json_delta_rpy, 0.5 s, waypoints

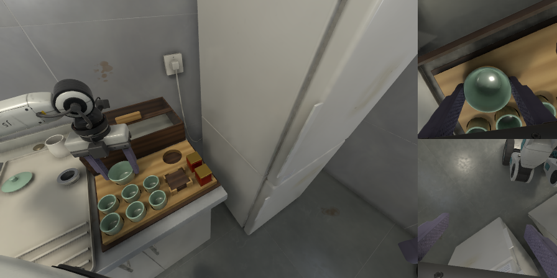R 270 -320 1000, 0 0 -100, 0 100 0, 128. L 369 353 852, 1 2 -100, 50 -87 -1, 74. Base. Camera 150 19 1273, 70 17 -69, 23 -97 0

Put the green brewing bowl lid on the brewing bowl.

{"right": {"position": {"x": 0.2, "y": 0.3, "z": 0.2}}, "left": {"position": {"x": -0.3, "y": 0.1, "z": -3.4}, "rotation": {"roll": 0.0, "pitch": 0.2, "yaw": 0.0}, "grip": 0.66}, "base": {"forward": -0.1, "left": 0.0, "turn_left": 0.0}}
